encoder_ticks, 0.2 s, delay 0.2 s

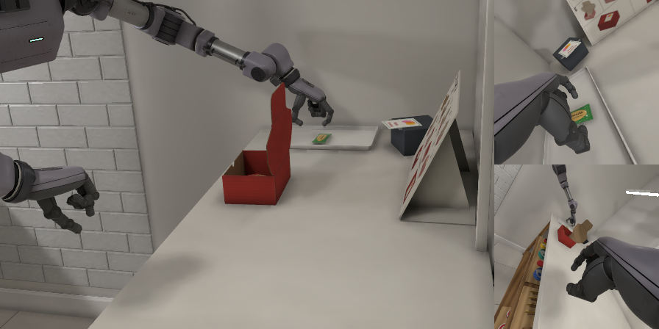R joints 17 24 107 84 -95 -64, 476 -198 160, 13 37 -92, -2 93 37, 13, tips 15 27 124, 22 66 125, 5 44 74, -11 40 66, -27 38 59. L joints -19 68 80 54 -33 27, 395 712 61, 0 0 -100, -90 -43 0, 36, tips 15 -12 113, 24 -81 114, 5 -43 74, -11 -40 66, -27 -38 60. Torso joints 477. Base. Camera 1304 -820 588, -57 75 -34, 81 58 -8
2239,2320,3262,3005,965,1316,13,15,27,124,22,66,125,5,44,74,-11,40,66,-27,38,59,1833,2818,2956,2663,1673,2355,36,15,-12,113,24,-81,114,5,-43,74,-11,-40,66,-27,-38,60,477,0,0,2048

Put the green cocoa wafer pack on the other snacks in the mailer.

2238,2322,3263,3006,965,1316,13,15,27,124,22,66,125,5,44,74,-12,40,66,-27,38,59,2044,2771,2746,2919,1577,1860,36,15,-12,113,24,-81,114,5,-43,73,-11,-40,66,-27,-38,60,477,0,0,2048
